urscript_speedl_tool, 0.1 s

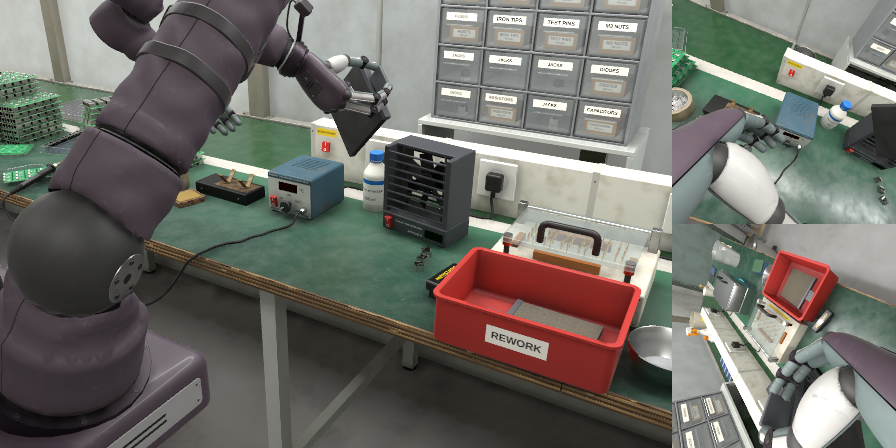R 76 237 1116, 82 12 57, 32 72 -62, 34, tips 14 10 140, 24 58 141, 6 59 141, -9 37 57, -23 35 52. L -212 316 1172, 67 66 -33, -7 -38 -92, 114, tips 15 24 137, 21 -109 141, 4 -109 141, -13 -110 136, -28 -111 118. Camera 577, 0 42 91, 100 0 0

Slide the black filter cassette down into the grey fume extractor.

speedl(in_tool([0.066, -0.022, 0.139, 0.35, 0.08, -1.03]), a=5) # right
rq_move(212) # right
set_thumb([0.000, 0.000, 0.000]) # right
set_index([0.000, 0.000, 0.000]) # right
set_middle([0.000, 0.000, 0.000]) # right
set_ring([0.000, 0.000, 0.000]) # right
set_little([0.000, 0.000, 0.000]) # right
speedl(in_tool([0.000, 0.000, 0.000, 0.00, 0.00, 0.00]), a=5) # left
rq_move(0) # left
set_thumb([0.000, 0.000, 0.000]) # left
set_index([0.000, 0.000, 0.000]) # left
set_middle([0.000, 0.000, 0.000]) # left
set_ring([0.000, 0.000, 0.000]) # left
set_little([0.000, 0.000, 0.000]) # left
